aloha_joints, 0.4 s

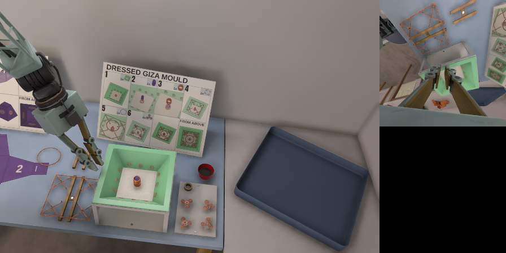R joints 9 27 126 -43 42 -32, 561 -239 177, -15 -43 -89, 87 -49 9, 14. Torso joints 148. Camera -108 -509 1126, 68 -2 -73, 9 -99 10
[0.158, 0.465, 2.192, -0.749, 0.729, -0.566, 0.08, 0.148]

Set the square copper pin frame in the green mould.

[0.188, 0.469, 2.267, -0.386, 0.470, -0.729, 0.08, 0.148]
